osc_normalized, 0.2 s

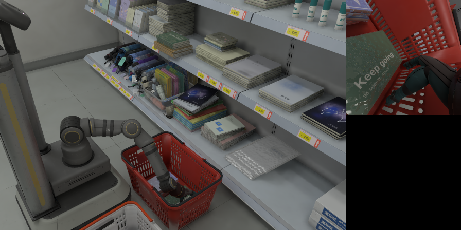R 450 -359 94, 2 -21 -98, 100 3 1, 81, tips 12 -11 103, 18 88 105, 3 89 105. Base. Camera -274 -1176 1378, 50 66 -56, 79 -61 0

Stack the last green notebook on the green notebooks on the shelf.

[0.002, 0.018, 0.005, -0.006, 0.014, 0.056, -0.94, -0.001, 0.043, 0.009, 0.001, -0.034, 0.004, 0.000, -0.038, 0.000, 0.000, 0.000, 0.000]
